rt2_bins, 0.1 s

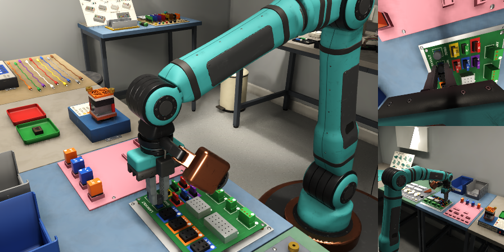R 692 156 38, 0 0 -100, -97 -26 0, 16. Camera 838 751 512, -30 -84 -45, -94 34 0

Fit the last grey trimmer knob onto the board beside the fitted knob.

0 128 128 129 128 128 128 254
